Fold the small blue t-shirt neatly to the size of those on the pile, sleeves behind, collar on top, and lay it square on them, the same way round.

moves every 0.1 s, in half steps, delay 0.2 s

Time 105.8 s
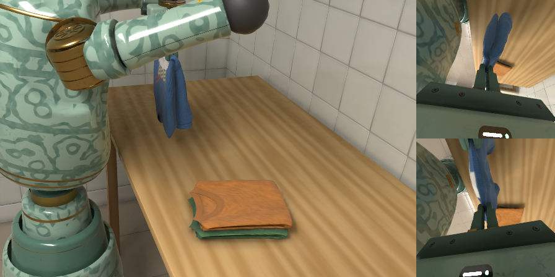C528 R482589508502600499594499533007e517542449 L475588533506588453597505522005e450571624

B491447472
B490445471
B490445471
B491446472
B491448473
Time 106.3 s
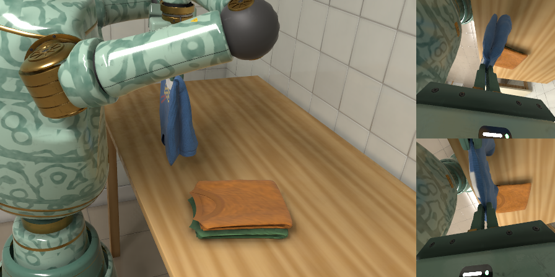C528 R487589473501600499597499524007e516542413 L482588499501588453599506513005e466571593

B492453476
B493460479
B495467483
B496476488
B498485492
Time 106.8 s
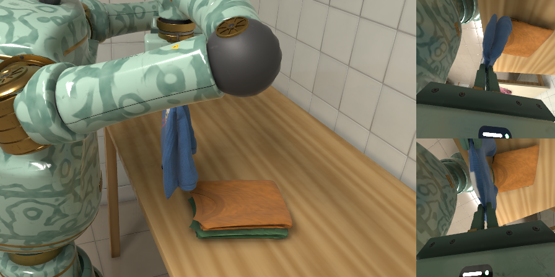C528 R488589441501600499599499515007e511542377 L485588467497588453600505504005e478571561

hold
hold
hold
hold
hold
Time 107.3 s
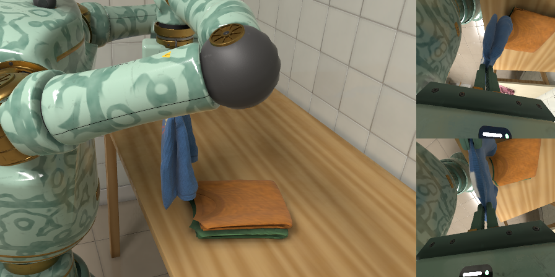C528 R488589435501600499599499513007e509542367 L486588461496588453600505502005e481571552

hold
hold
hold
hold
hold
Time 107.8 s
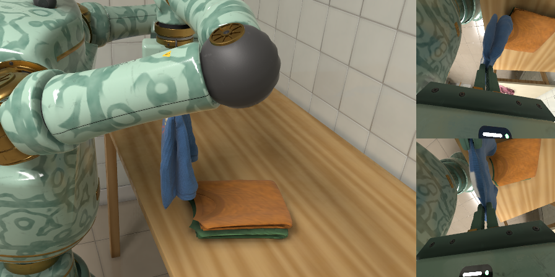C528 R488589435501600499599499513007e509542367 L486588461496588453600505502005e481571552

hold
hold
hold
hold
hold
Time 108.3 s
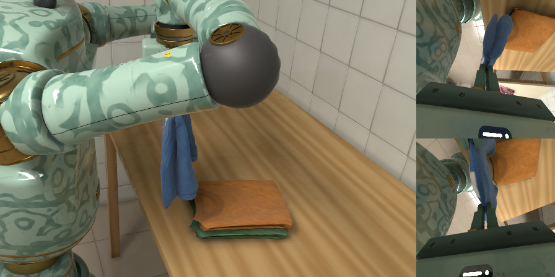C528 R488589435501600499599499513007e509542367 L486588461496588453600505502005e481571552

R500516498 L500516498
R500534498 L502534498
R504542499 L504542499
R506542499 L506542501
R510538501 L508540503
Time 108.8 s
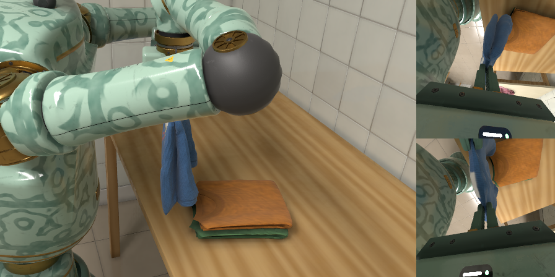C528 R489594435501600499599499513007e510544367 L486593461496588453600505502005e481574552

R514534502 L514536504
R520530503 L520530505
R524526501 L526526503
R530522502500500502500 L530522504500500502500
R534520504 L534520504499500504500
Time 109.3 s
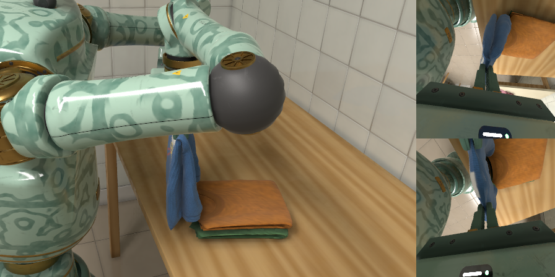C528 R493603435501600499599499513007e512550367 L490602461496588453600505502005e479582553

R536518505499500504500 L535518507499500504500
R538516505499500506500 L535518507499500506500
R538518505499500506500 L536518505499500506500e503520490
R538520505499500506500 L536520505499500506500e504520488
R536524503499500506500 L537522507501500506500e504518488
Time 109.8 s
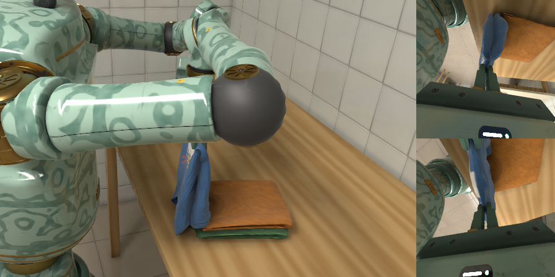C528 R502609436497600498599503513007e513553366 L499608462492588452599510502004e479587552

R536526503499502506500 L537526507499500506500e504516488
R536528505499502506500 L538528505499500506500e504518488
R538530505499500506500 L536530505499500506500
R536528505499500504500 L536530505499500504500
R534528504499500504500 L534528504499500504500
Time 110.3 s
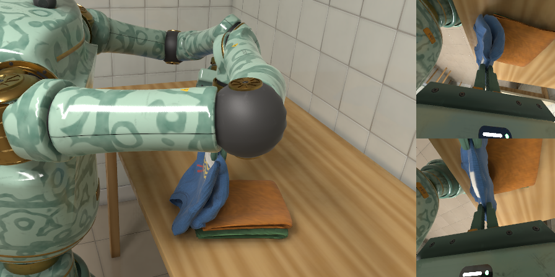C528 R513616438490599498599510513007e514558367 L511616464486586452599517501004e480593548

R534528504499500506500 L533528506499500506500
R532528504499500506500 L531528506499500506500
R528526504499500504500 L527524506499500504500
R522520503500500502500 L524520503
R512510502 L514512502502500502500
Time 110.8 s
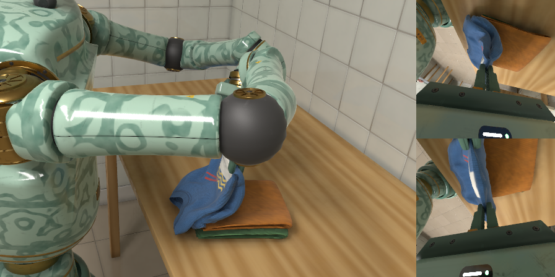C528 R521623439485599497598515513007e515562370 L519623465482585451598521501004e482596545

hold
hold
hold
hold
hold
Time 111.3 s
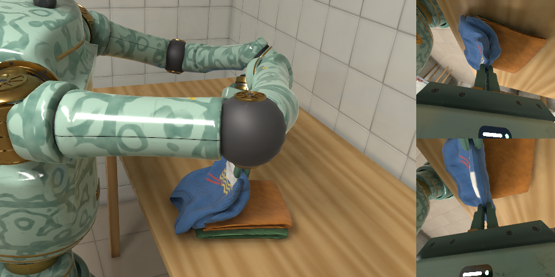C528 R523625439485599497598516513007e515563371 L521625465481585452597523501004e483596543

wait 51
R512508500499500504500 L510508501500500502500
R522518501 L522516503499500504500
R528522502499500506500 L528522504499500504500
R530522504499500506500 L530522504499500504500
R530522504497500504500 L529522506499500504500
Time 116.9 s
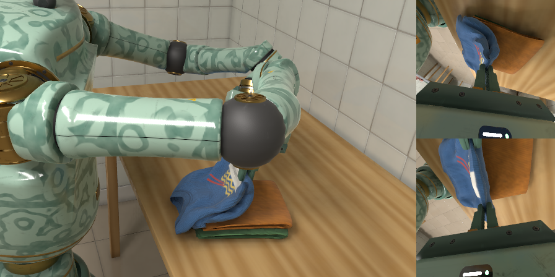C528 R526628439483598497598518513007e515565372 L524627465479585451597525501004e483597541

R530524504497500504500 L530524504499500506500
R530526504499500504500 L530526504499500506500
R530526504499500504500 L530526504499500504500
R528524502499500504500 L528522504499500504500
R526522501499500504500 L526522505499500504500
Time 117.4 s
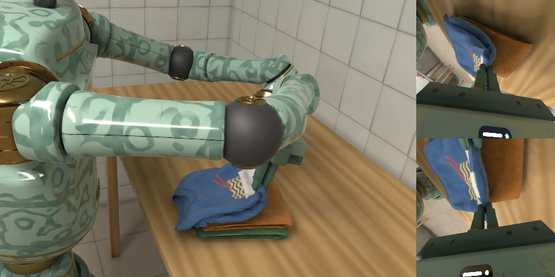C528 R535634440478597496597523513007e516568378 L532634466475583451596530501004e486598535

R528522504499500504500 L526522503499500504500
R526520503499500504500 L526520503
R524520503499500504500 L524518505499500504500
R520518503499500504500 L520516503
R516514502 L516514502500500502500
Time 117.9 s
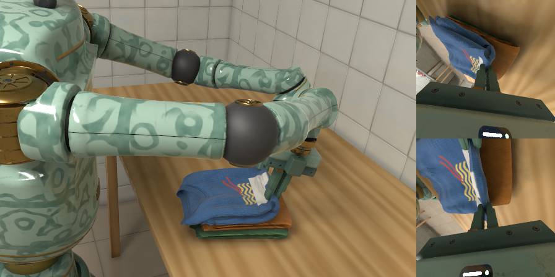C528 R542641441473596495595528513007e516573387 L540640468471582450594534501004e490599527

R512510500 L512510502
L506504501
L502500502502500500500
hold
hold
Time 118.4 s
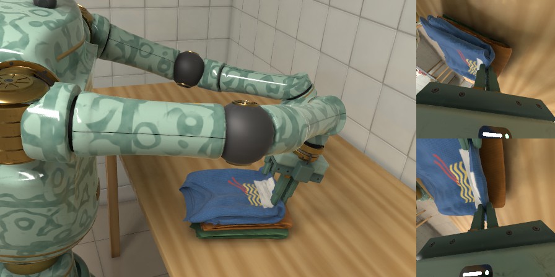C528 R545643442472596495595529513007e515574390 L543643468470581450594535501004e491598523

hold
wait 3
R504502499500500502500 L504500499500500502500
R511502495 L509502495
R513504494498500502500 L513502494
R513502496 L513502496
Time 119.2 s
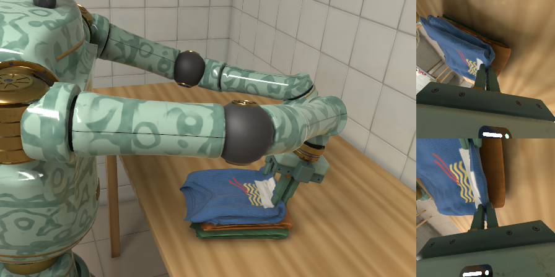C528 R546644442471596495595529513007e515575391 L544643468470581450593536501004e492598522

R508502499500500498500 L510502499500500498500
R506500499501500496500 L506500501501500496500
hold
hold
hold
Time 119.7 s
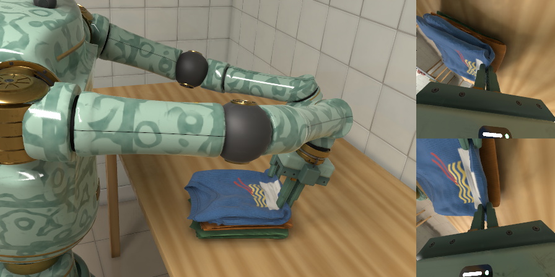C528 R549644441472596495595528512007e515575393 L546644467471582450594534501004e493596518

L500500500
hold
R500500500500500498506 L500498500500500498510
R502500500501500496500 L502498500501500496508
R504498501501500492514 L504498501501500492509
R508498501502500488500 L508498501502500488500
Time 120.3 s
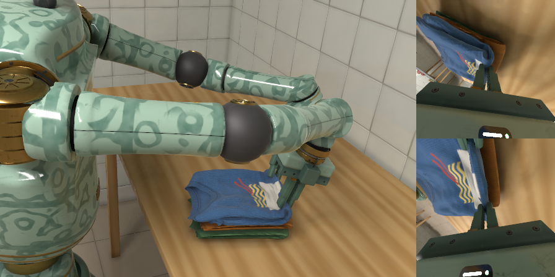C528 R549644441473596495595528512010e515575393 L547644467471582450594534501014e493596518

R512498502502500486511 L510498501502500486512
R512500502502500486500 L512498502502500486500
R514500502502500486511 L514500502502500486511
R514498502502500486500 L512500502502500486500
R512498502502500486500 L510498501502500486500
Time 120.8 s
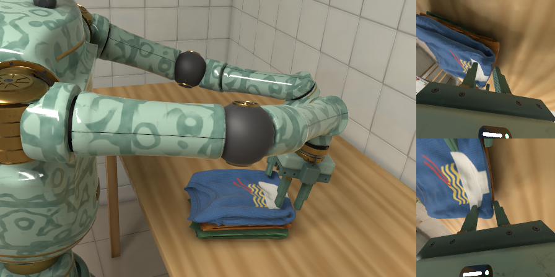C528 R551645441482598496598518513035e515574389 L549644467480585451597524501035e492597521

R506498501 L506498501
L502498500
hold
hold
hold
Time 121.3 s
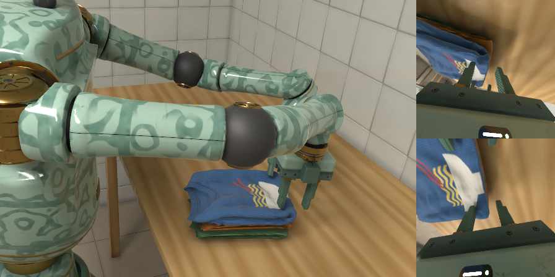C528 R554645441491600497599509513046e516574387 L551644468487587452599516502046e491598523

hold
R498488500500500498503 L498488500502500498500
R498476498500500498504 L498478502506498497504
R499466496 L497468504508498497500
R497464494500500498503 L495466507508498497503
R497464490 L493466509508498497500
R498462486502500498500 L492462513508498497503
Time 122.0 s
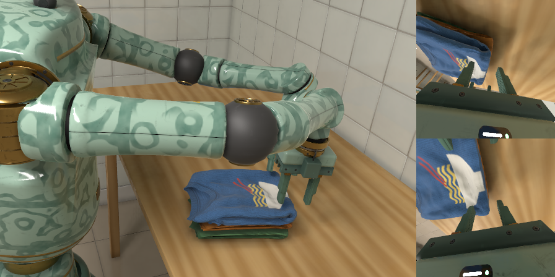C528 R554640441492600497599509513050e516571386 L551640468489589455599514503050e492596524

R494460481502500498500 L489460519510498497500
R495458475501500496505 L487460524511498495503
R494460471 L484462528511498495500
R492460467500500498503 L483462534510498497500
R491462460500500498500 L481462538510498497500
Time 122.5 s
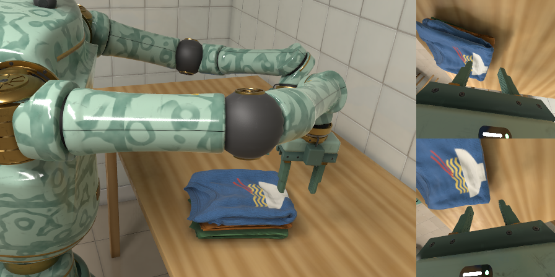C528 R553630436495600498599505513058e516563377 L549629473493593463599510507058e491590532

R490462456501500496503 L478462542511498495505
R490464452 L476464547511498495500
R490466450500500498500 L473466551510498497503
R489468446500500498500 L473468553510498497500
R489470444500500498505 L473470555510498497500
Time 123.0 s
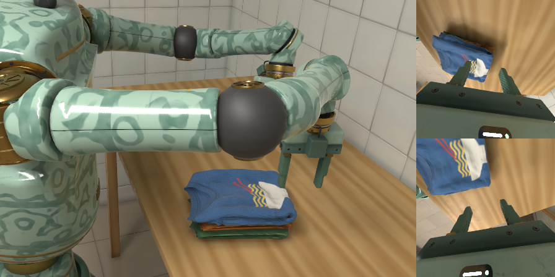C528 R551620425497600499599503513064e513557364 L544620484498596472599505510066e487584543

R489472446500500498500e481492447 L471472555508498497500
R489474448 L471476553508498497504
R488478450500500498500 L475480549508498497500
R490482456 L478482543506498499500
R494490473 L486488528
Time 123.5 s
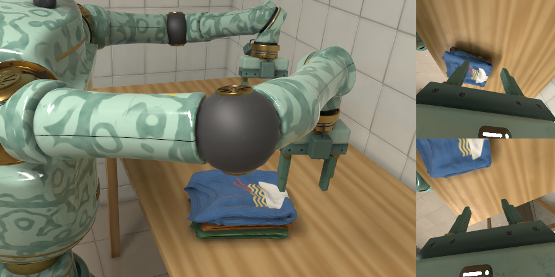C528 R548613411499600500599501513069e508554350 L537613498502598480599501512070e480578554

R497494490
L498500500
R500500500
hold
hold
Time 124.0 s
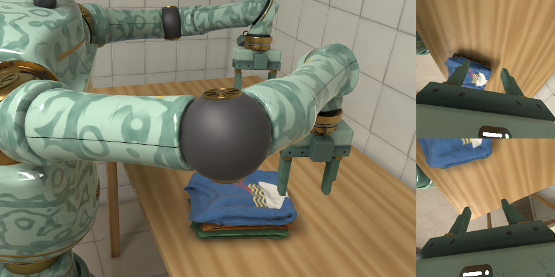C528 R547611406500600500599500513069e506553347 L535611503502598482599500513070e477577556

hold
hold
hold
hold
hold
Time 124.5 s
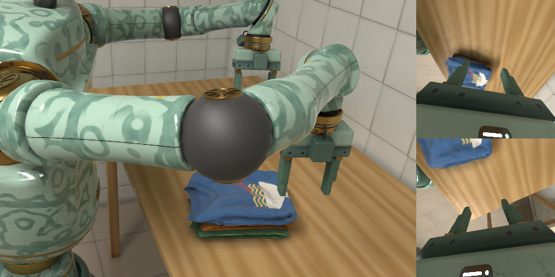C528 R547611406500600500599500513069e506553347 L534611503502598482599500513070e477577556

hold
hold
hold
hold
hold
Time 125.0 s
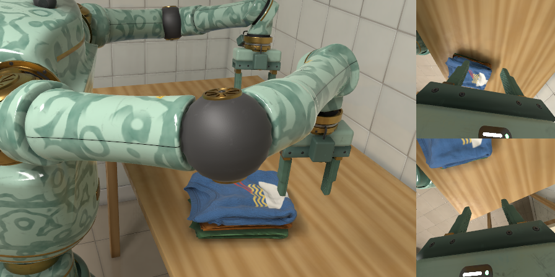C528 R547611406500600500599500513069e506553347 L534611503502598482599500513070e477577556

done
